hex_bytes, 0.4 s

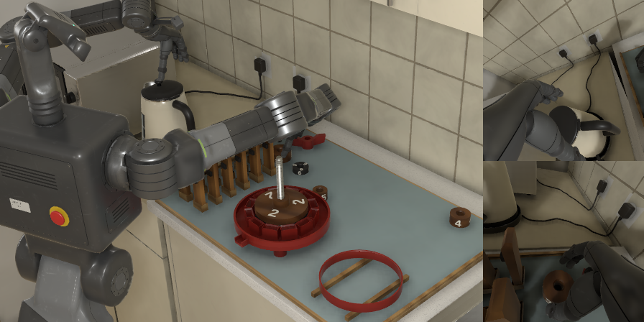R 32 1133 1862, -40 91 -7, -18 0 98, 68, tips 15 5 124, 24 88 126, 6 88 126, -10 40 66, -21 39 60. L -239 898 1897, 0 100 0, -45 0 -89, 96, tips 15 12 123, 21 -106 124, 4 -106 125, -13 -107 122, -28 -104 102. Base. Camera 1186, -4 53 84, 100 7 0

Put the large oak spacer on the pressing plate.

7BC7FB89D800800800496800800800800800800800800800800800800800800800800800800800800800000800800800800800800800800800800800800800800800800800800
